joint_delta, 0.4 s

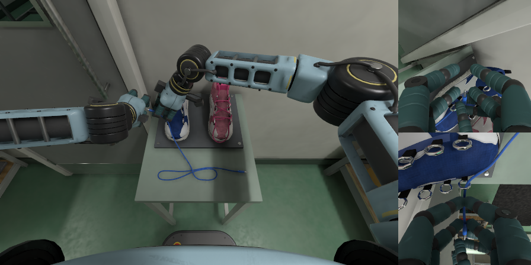R joints 91 12 -96 81 -79 53 67, 504 127 952, 5 53 -85, -100 3 -5, 0, tips 18 -6 130, 19 6 130, -19 9 132, -19 -9 132. L joints 92 60 -102 138 -149 80 67, 503 188 981, 77 7 -64, 61 -37 70, 13, tips 19 15 131, 19 -14 131, -19 -14 131, -19 14 131. Torso joints 681. Base. Head 0 55. Camera 142 1 1371, 56 0 -83, 0 -100 0

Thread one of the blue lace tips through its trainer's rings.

R507493508498500497505500t500505498i500491496m500487495r500513495 L519673534544635362406499t500499500i500501500m500500500r500500501 B500500500
